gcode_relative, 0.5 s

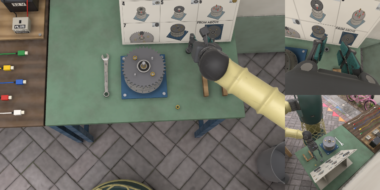R 805 -66 118, 61 22 -76, 25 -97 -8, 43. Camera 310 -22 1115, 25 8 -97, 31 -95 0

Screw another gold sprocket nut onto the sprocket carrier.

G91 G1 X27.0 Y-44.4 Z-39.6 A-1.7 B-9.4 C12.5 S42.6
